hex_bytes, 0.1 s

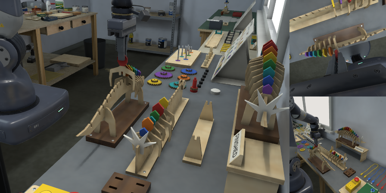R -63 254 864, 0 100 0, -34 0 -94, 5. Base. Camera 491, 2 42 91, 100 -4 0

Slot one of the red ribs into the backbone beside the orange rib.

80080180A800800800FFF800800800
